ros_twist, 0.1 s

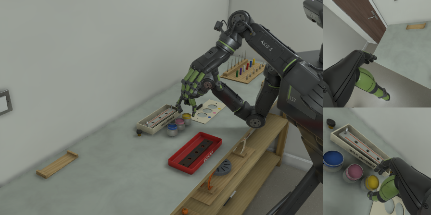R 343 -497 66, 0 -1 -100, 58 -81 1, 59, tips 15 10 124, 24 83 126, 6 83 126, -10 40 66, -21 39 59. L 534 44 450, 0 0 -100, -100 0 0, 96, tips 15 12 123, 21 -106 124, 4 -106 125, -13 -107 122, -28 -104 102. Base. Camera 965 909 885, -29 -84 -46, -95 33 0

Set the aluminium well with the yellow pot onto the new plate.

right_twist: {linear: {x: 0.001, y: -0.001, z: -0.029}, angular: {x: 0.00, y: 0.00, z: 0.00}}
right_gripper: {position: 0.059}
right_thumb: {thumb_x: 0.000, thumb_y: 0.000, thumb_z: 0.000}
right_index: {index_x: 0.000, index_y: 0.000, index_z: 0.000}
right_middle: {middle_x: 0.000, middle_y: 0.000, middle_z: 0.000}
right_ring: {ring_x: 0.000, ring_y: 0.000, ring_z: 0.000}
right_little: {little_x: 0.000, little_y: 0.000, little_z: 0.000}
left_twist: {linear: {x: 0.000, y: 0.000, z: 0.000}, angular: {x: 0.00, y: 0.00, z: 0.00}}
left_gripper: {position: 0.096}
left_thumb: {thumb_x: 0.000, thumb_y: 0.000, thumb_z: 0.000}
left_index: {index_x: 0.000, index_y: 0.000, index_z: 0.000}
left_middle: {middle_x: 0.000, middle_y: 0.000, middle_z: 0.000}
left_ring: {ring_x: 0.000, ring_y: 0.000, ring_z: 0.000}
left_little: {little_x: 0.000, little_y: 0.000, little_z: 0.000}
cmd_vel: {linear: {x: 0.000, y: 0.000}, angular: {z: 0.00}}
